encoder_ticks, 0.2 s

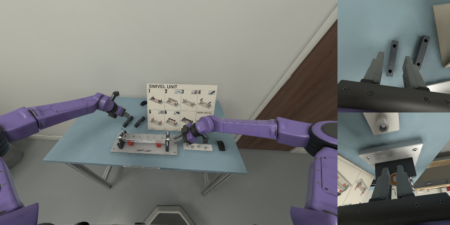R joints 104 45 57 109 120 35 119, 469 -37 924, 3 68 -73, -100 5 0, 16. L joints 115 51 47 89 90 48 -3, 638 296 947, 43 -17 -88, -37 -93 0, 40. Torso joints 763. Base. Camera 131 1 1482, 71 1 -71, 1 -100 0
3226,2556,2700,3292,3408,2445,3400,16,3362,2630,2583,3062,3069,2590,2019,40,763,0,0,2048

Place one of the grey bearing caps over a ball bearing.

3226,2557,2700,3292,3408,2445,3400,16,3346,2623,2585,3053,3070,2577,2025,40,763,0,0,2048
